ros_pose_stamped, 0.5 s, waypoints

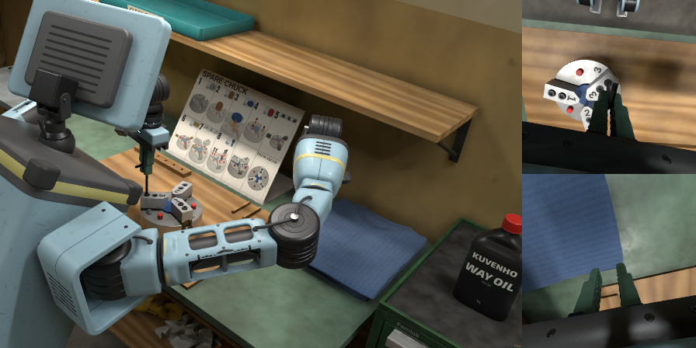R 600 -321 161, 0 -1 -100, -100 0 0, 22. L 386 36 186, -4 0 -100, 11 99 0, 6. Base. Camera -377 -901 893, 69 52 -50, 65 -75 11
right_pose: {position: {x: 0.6004, y: -0.3214, z: 0.1610}, orientation: {x: 0.709, y: -0.705, z: 0.001, w: 0.003}}
right_gripper: {position: 0.0219}
left_pose: {position: {x: 0.3861, y: 0.0357, z: 0.1865}, orientation: {x: -0.054, y: -0.998, z: 0.000, w: 0.019}}
left_gripper: {position: 0.0056}
base: {forward: 0.0000, left: 0.0000, turn_left: 0.000}

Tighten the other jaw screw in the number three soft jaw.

right_pose: {position: {x: 0.6004, y: -0.3215, z: 0.1617}, orientation: {x: 0.709, y: -0.705, z: 0.001, w: 0.003}}
left_pose: {position: {x: 0.3880, y: 0.0380, z: 0.1848}, orientation: {x: -0.552, y: -0.834, z: -0.008, w: 0.015}}
left_gripper: {position: 0.0000}
base: {forward: -0.0001, left: 0.0001, turn_left: 0.000}
